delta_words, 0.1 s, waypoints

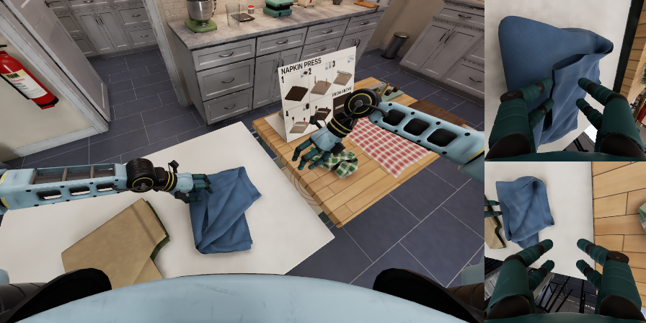R 204 439 311, -40 90 -15, 85 43 30, 34, tips 18 -25 131, 19 25 131, -19 25 131, -19 -25 131. L -140 539 256, 54 82 20, 77 -57 28, 36, tips 18 26 132, 19 -26 131, -19 -25 131, -19 25 131. Base. Head 0 54. Camera 620, 0 81 58, 100 0 0

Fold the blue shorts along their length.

R down 1 tipaway 0 close 1t500500500i500499500m500499500r500501500 L right 1 down 14 away 1 tipaway 0 open 1t500500500i500499500m500499500r500500500 B500500500 E499500
